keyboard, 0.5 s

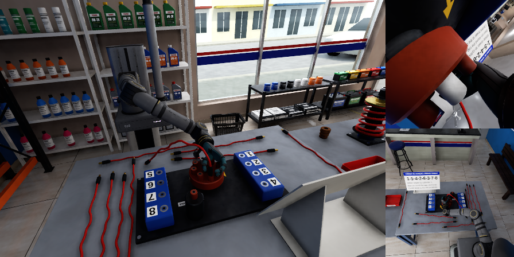R 40 427 474, -34 8 -94, 94 6 -34, 29, tips 12 19 104, 18 63 105, 3 59 106. Base. Camera 531, -2 48 88, 100 5 0

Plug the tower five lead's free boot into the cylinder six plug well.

> d17 r44 w46 x2 index 0 -4 0
